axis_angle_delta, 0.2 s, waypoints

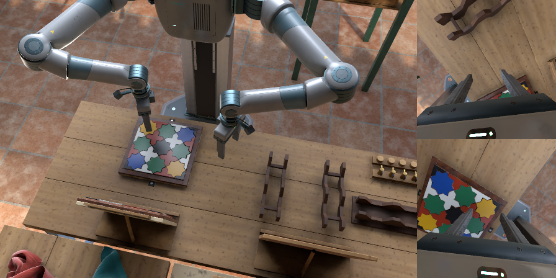R 404 -124 83, 0 0 -100, -92 -39 0, 82. L 489 222 138, 0 0 -100, 92 -38 0, 85. Base. Camera 1257 333 1429, -51 -12 -85, -22 97 -1

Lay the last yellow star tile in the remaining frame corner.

right position: -1.5 0.9 4.5; rotation: -0.70 0.70 0.12 0.2; gripper: 8.5
left position: 0.0 0.0 0.0; rotation: 0.13 -0.93 0.34 0.1
base: 0.0 0.0 0.0
